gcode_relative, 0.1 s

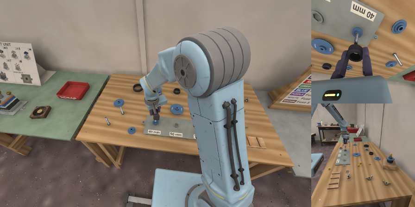R 419 262 111, 0 1 -100, -55 84 1, 34. Base. Camera 17 194 653, 65 8 -76, 12 -99 0

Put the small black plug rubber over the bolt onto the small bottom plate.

G91 G1 X-1.8 Y-1.4 Z-5.9 A0.0 B0.0 C0.0 S32.0
